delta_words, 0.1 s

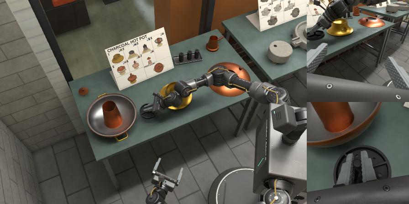R -111 1538 978, -81 58 9, 11 0 99, 14. L 22 1417 558, 34 20 92, 91 18 -38, 110. Base. Camera 1623, -4 83 55, 100 4 0

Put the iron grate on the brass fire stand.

R right 2 up 2 near 1 tipaway 0 close 13 L right 1 B500500500
